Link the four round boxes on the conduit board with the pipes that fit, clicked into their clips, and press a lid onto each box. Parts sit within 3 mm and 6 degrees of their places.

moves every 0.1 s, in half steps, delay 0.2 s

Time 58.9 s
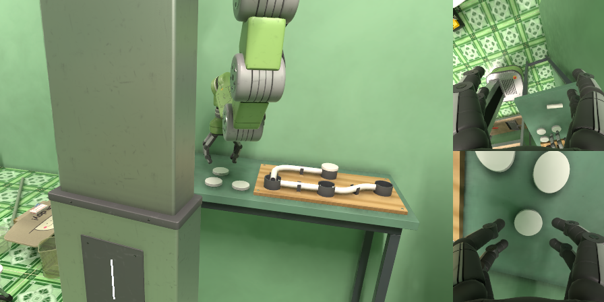C519 R501616550500600500402500481070t519458646i518543646m482542646r482457647e513563475 L380575567500600500550500587126t518574647i518426647m482426647r482574647e411537501

R501546498500502500500t500505500i500495500r500505500
R501540498t500505500i500495500m500495500r500505500
R501528498t500505500i500495500m500495500r500505500
R502516496t500505500i500495500r500505500
R502506496t500505500i500495500m500495500r500505500
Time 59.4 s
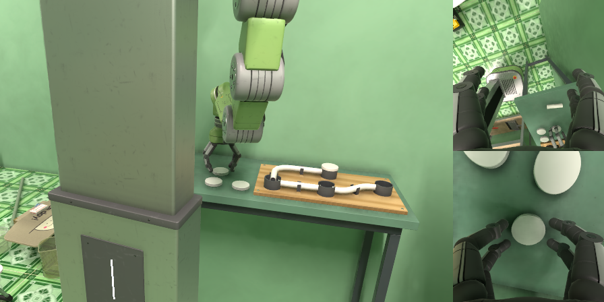C519 R501626550500600499402500482057t518464647i518537646m482537646r482463647e513565474 L380575567500600500550500587126t518574647i518426647m482426647r482574647e411537501

Rt500505500i500495500m500495500r500505500
Rt500505500i500495500r500505500
Rt500505500i500496500m500496500r500505500
Rt500499500i500496500m500501500r500505500
Rt500508498i500489498m500489498r500511497
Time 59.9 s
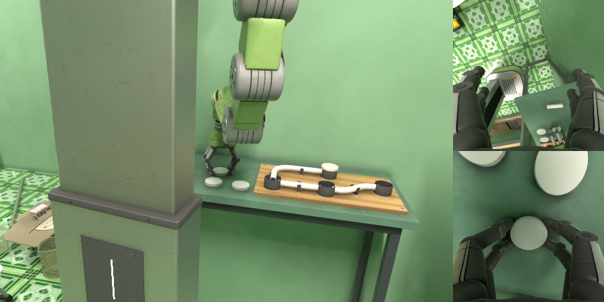C519 R501628550500600500402500482044t518471647i518530646m482531646r482470647e513565474 L380575567500600500550500587126t518574647i518426647m482426647r482574647e411537501

R501500498t500525491i500465487m500465487r500534486
R501496498t500540480i500448470m500447470r500551469
R501478498t500542476i500444463m500444463r500555463
R502454496
R507428495t498538478
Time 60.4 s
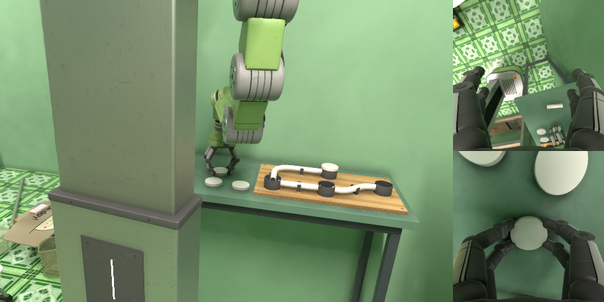C519 R501627550500600500402500482035t520476645i518527646m482528646r482473646e513565474 L380575567500600500550500587126t518574647i518426647m482426647r482574647e411537501

R520414490t497536480m500445464
R549426477
R577448464
R596474458
R604492455
